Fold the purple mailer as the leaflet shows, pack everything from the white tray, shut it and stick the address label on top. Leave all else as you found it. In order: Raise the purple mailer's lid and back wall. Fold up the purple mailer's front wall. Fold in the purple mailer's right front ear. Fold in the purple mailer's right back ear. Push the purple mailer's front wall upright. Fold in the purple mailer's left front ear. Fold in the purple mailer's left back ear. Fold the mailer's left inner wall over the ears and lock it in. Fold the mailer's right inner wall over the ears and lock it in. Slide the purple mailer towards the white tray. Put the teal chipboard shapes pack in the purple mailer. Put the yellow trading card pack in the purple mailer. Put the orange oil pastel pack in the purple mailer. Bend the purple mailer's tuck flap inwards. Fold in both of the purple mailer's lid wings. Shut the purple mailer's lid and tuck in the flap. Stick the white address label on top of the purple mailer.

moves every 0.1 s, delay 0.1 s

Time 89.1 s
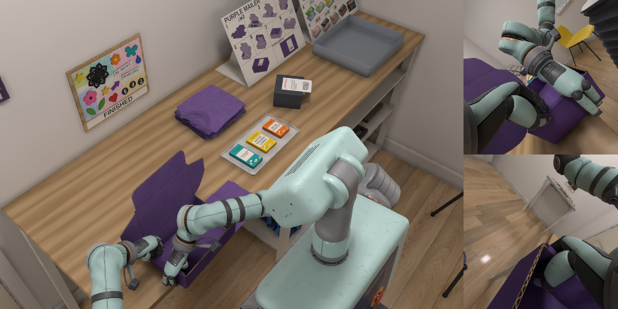C547 R471789398500600500436500423018t512520603i517550605m505551604e550756445 L457774409514597520441524423005t513470604i518451606m504453603e453751316

Rt501490501i500517501m499516501 Lm499493507
Rt500495501
Lm499492507
Rt500501500 Lm499491507
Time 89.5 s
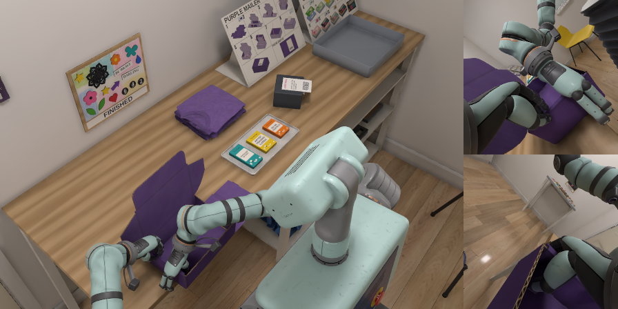C547 R471789398500600500436500423043t513511604i517566606m504566605e550756445 L457773409514597520441524423005t513470604i518451606m503453604e453751316

R498499501
R497500501m500501500 Lm499490507
hold
Lm499489507
hold
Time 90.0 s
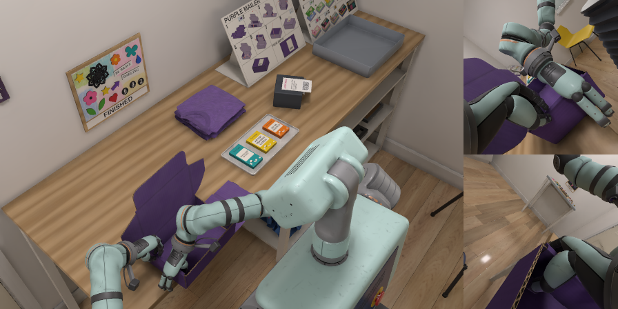C547 R470789398500600500436500423043t513511604i517566606m504567605e549755445 L456773409514597520441524423005t513470604i518451606m504453604e453751316

R499499501 Lm499489507
R499491501t500495500i500505499m500505500 L499507500m499488507
R499474501i500506499 L499493500
R500459502i500505500 L501484502497500501500m499489506
